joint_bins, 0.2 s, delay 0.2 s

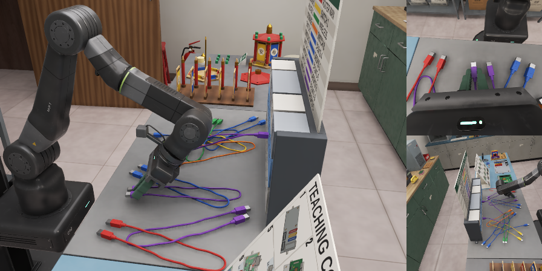R joints 7 36 79 -11 102 164, 435 -152 29, -61 -10 -78, -17 99 0, 13. Torso joints 253. Base. Camera 699 -855 591, -13 87 -48, 99 14 0

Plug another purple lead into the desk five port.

115 123 119 113 136 102 0 128 128 128 128
